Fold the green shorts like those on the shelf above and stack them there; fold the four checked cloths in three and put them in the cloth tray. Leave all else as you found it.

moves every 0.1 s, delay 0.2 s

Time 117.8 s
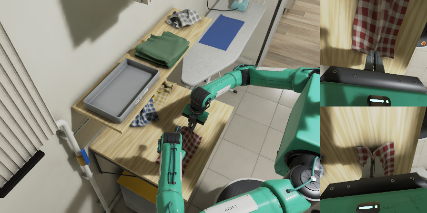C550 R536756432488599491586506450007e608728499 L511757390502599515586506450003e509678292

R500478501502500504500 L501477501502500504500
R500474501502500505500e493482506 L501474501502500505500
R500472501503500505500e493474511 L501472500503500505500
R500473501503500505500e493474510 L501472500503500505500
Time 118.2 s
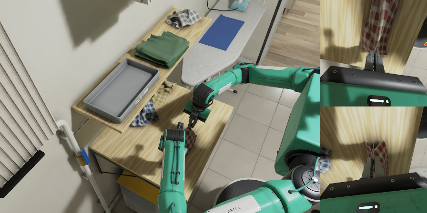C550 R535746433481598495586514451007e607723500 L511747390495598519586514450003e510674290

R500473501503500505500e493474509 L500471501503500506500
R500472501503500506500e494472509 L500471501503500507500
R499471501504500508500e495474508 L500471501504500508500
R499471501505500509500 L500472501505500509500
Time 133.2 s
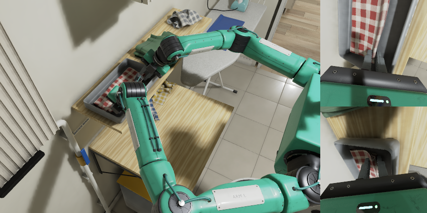C550 R479690455445582516572556458020e587668494 L454690413459582540572556459020e508657304

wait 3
R503497500 L504497500
R505496499 L506495499
R507493498 L508492497499500500500
R508491496499500499500e500501499 L509490497499500499500
R510487495 L510487497
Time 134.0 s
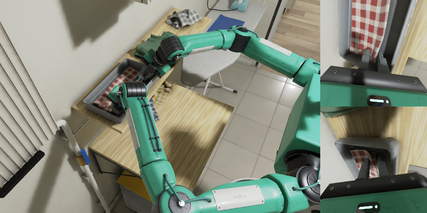C550 R480688455445582516572556458020e587668494 L455688412459582539572556458020e508656303

R510486495 L511485496
R510483496500499500500 L510483496
R509482496 L509482496
R509482497 L509483496
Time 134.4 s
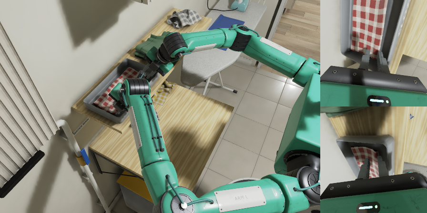C550 R484683453446583515572555458020e588666494 L459682410460583539572555458020e509654301

R509484496 L510483496e502492500
R511485495 L511484495e503491498
R513485494500500501500 L512485494500500501500
R514486493501500501500 L513487494
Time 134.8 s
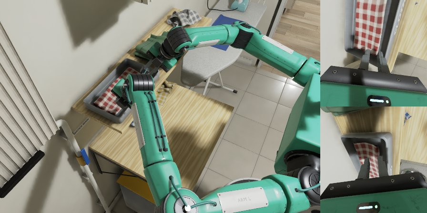C550 R486677451446583515572555458020e589662494 L462677408460583539572555458020e511651300

R514488493501500501500 L515488494501501501500
R515490493501500501500 L515489493501500501500
R515490493501500502500 L515490492501500502500
R516491493 L516490492
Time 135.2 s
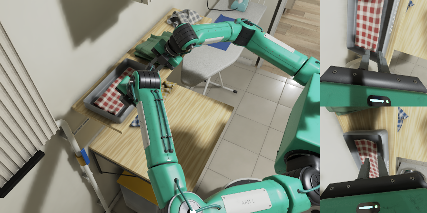C550 R492672448445582516572556459020e590659495 L467672406459582540571556458020e512649296

R516492493500501501500 L516492493500500501500
R515494493500500501500 L514494494500500501500
R512496494 L512495494
R509497496 L510496496
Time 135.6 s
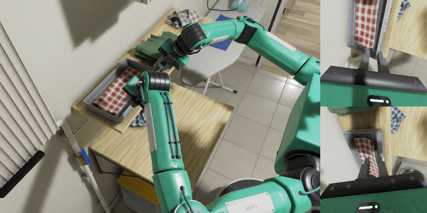C550 R498668444443580517570558459020e592657497 L474668402457581541570558459020e514649292

R507497497 L508497497
R505498499 L505498499501500501500
hold
R502499500 L502499500500500500500
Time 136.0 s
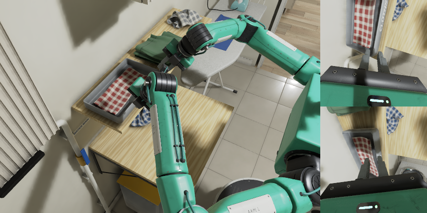C550 R501668443443580517570559459020e592657497 L476667400457580541570558459020e515649290

hold
R503499500501500501520 L502499501500500500520
R508501501502499501500 L507501501500499500500e501496501
R514503502502498500500 L513503501501497499500e501497500
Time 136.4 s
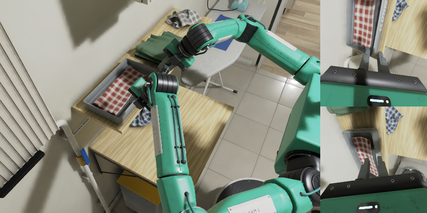C550 R501668443442580517570559460024e592657497 L476667400457580541570559459028e515649289

R521505504503497499500 L520504502502496499500
R527507504505495499500 L525507502503494498500
R533512506506493499500 L531511504504493498500
R538515507507492499500 L536515506505491497500
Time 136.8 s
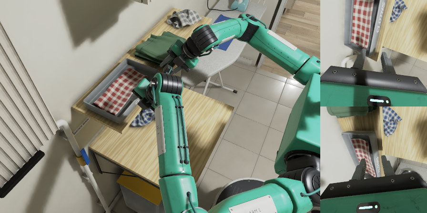C550 R508670444442579518572561466040e596658502 L483670401456580541573558465040e515648288

R538518512508492499500 L536518510506490497500
R535521516509491498500 L534520514506489496500
R529524520510489497500 L529523519506489495500e493498520
R525526523510488496500 L525526523506489495500e492497526
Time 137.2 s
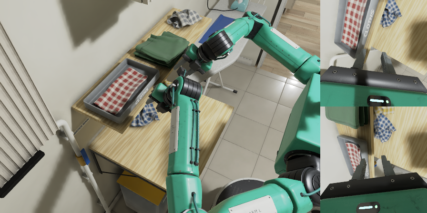C550 R523678448441578520576563483040e606661511 L497677404453578541580557481040e514649291

R522528524509489496500 L523527525506490495500
R521529523509489496500 L522528525505490495500
R520528522509489496500 L521529525505491496500
R519529522508490497500 L521529525506491496500
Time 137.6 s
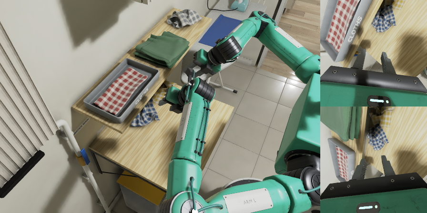C550 R531688457441578521580560502040e618667520 L506688413453579540585552497040e511649302

R518529521508490497500 L520529524506491496500
R518530521508490497500 L519529524505491496500
R517530521508490497500 L518530524505491495500e494511537
R516531521509490496500 L518531524505491495500
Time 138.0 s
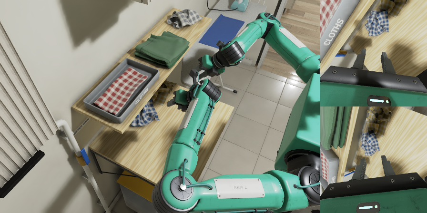C550 R539700466441578521581555522040e631673527 L514700423452579540588547512040e507653317

R515530521509490496500 L518530524505491496500
R514530521509489497500 L517531524506490496500
R514531521509489497500 L515531524506490495500
R513531521509489496500 L514532524506489495500
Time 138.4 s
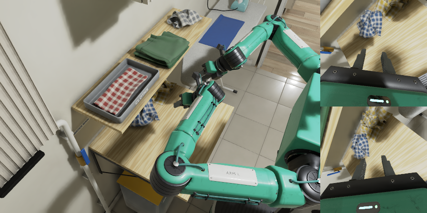C550 R546716477442578523578546543040e643679531 L522715435452579538587538530040e505660333

R510531523509488495500 L511531525506488495500e502525535
R507530526509488495500 L507531526506488494500e504525533
R503530528509488495500 L503530527506489494500e505524529
R499530528509488496500 L500530528506489495500
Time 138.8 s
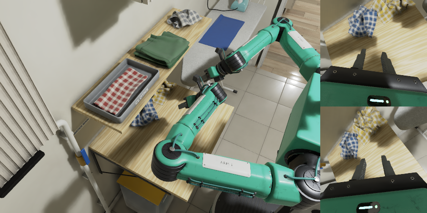C550 R550729487443579523571534561040e655683533 L527729446452580537583528547040e506670347

R496529528509489496500 L496529528507489495500
R494527528509489495500 L493528528507489495500
R491526528509489495500 L491528528506489495500
R488526527509488496500e495502499 L489527529506489495500
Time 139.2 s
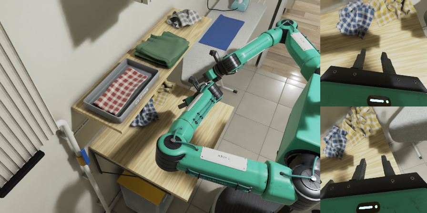C550 R549742500445580523561520576040e660686533 L525742459452580536576517563040e509682358

R484526525509488496500 L487526528506488495500
R481524524509488495500 L484525527507488495500
R476522521507491496500 L481523525505491495500e511519517
R472518519504494497500 L478519523503494496500e510513515
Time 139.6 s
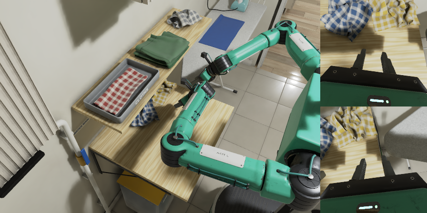C550 R542754512446581524548506588040e656688532 L520754472452581534565506576040e514692367

R473513516502497498500 L479513519502497498500
R476509514501498499500 L482510514501498499500
R482504510501499500500 L485505509501499499500
R488503506501499500500 L490503506
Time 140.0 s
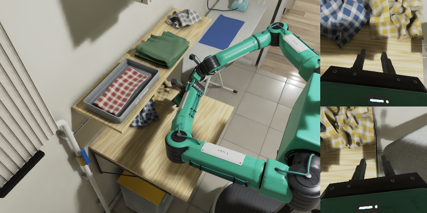C550 R531760519447582524542501591040e647689531 L511761481454582533559501580040e517697373

R494500502 L495501502
R498499500
hold
hold
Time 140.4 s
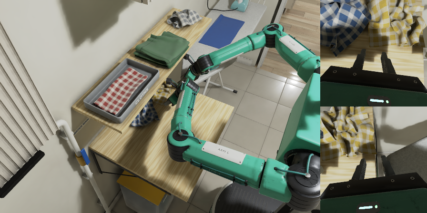C550 R527762522447581524541500591040e644690530 L508762483454582533559500581040e518698374

hold
hold
R499499498 L499499498
R499499497 L499499498500499500500
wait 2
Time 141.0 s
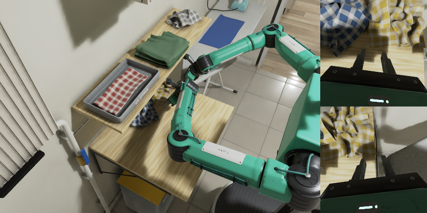C550 R527762521447581524541500591040e643690530 L508762483454582533559500581040e518698374

R500499499500500500496 L501498499500500500497
R497499500 L498499500501500501497
R494500500501501501500 L495500502
R491502501 L492502503502499502500
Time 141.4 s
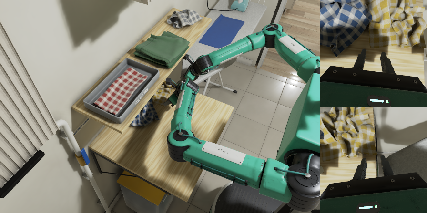C550 R526762521447581524541500591036e643690530 L508762483453582533559500581037e518698374

R489504502501502502500 L491502505502498503500
R488505503501502502500 L490504506502498503500
R489507503501502502500 L491505506502499502500e506504509
R490508503 L491507505e505503506
